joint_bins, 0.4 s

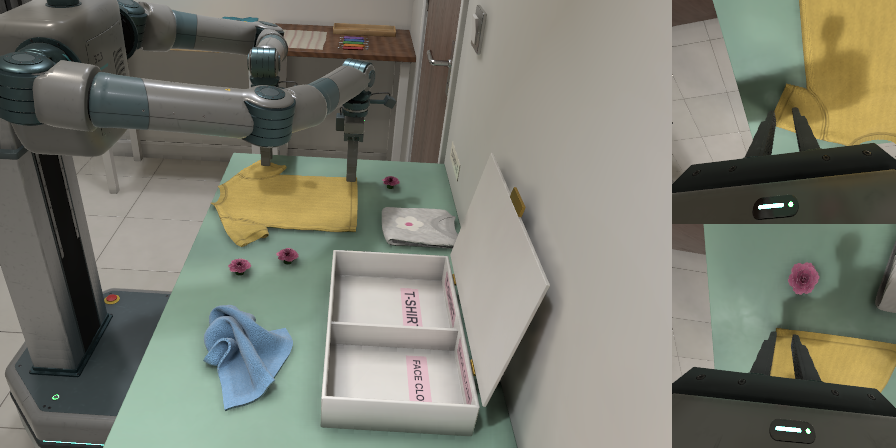R joints 83 -5 -87 61 -99 90 -115, 665 121 27, 0 0 -100, 0 -100 0, 28. L joints 72 44 -79 134 79 -98 87, 436 185 27, 0 0 -100, 0 -100 0, 31. Torso joints 612. Base. Camera 659 -1222 723, -2 84 -54, 100 4 4

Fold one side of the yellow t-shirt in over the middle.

128 129 128 129 128 128 128 56 128 127 128 127 128 128 128 62 128 128 128 128
